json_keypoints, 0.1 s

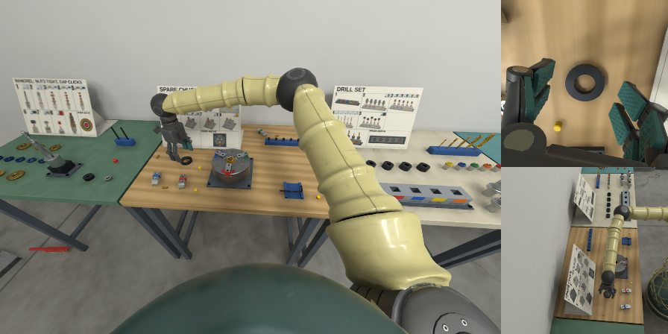R 798 136 913, -1 -1 -100, 81 -59 0, 79. Base. Head -15 45. Camera 129 -21 1425, 68 -18 -71, -26 -97 0
{"arm": {"points": [798.6, 136.7, 1033.1, 757.8, 164.8, 913.2, 837.3, 106.5, 913.0]}, "base": [0.0, 0.0, 0.000], "head": [-0.261, 0.785]}

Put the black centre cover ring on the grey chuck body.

{"arm": {"points": [802.9, 144.9, 1022.0, 764.5, 175.4, 901.9, 841.5, 113.9, 902.1]}, "base": [0.1, 0.0, 0.000], "head": [-0.259, 0.784]}
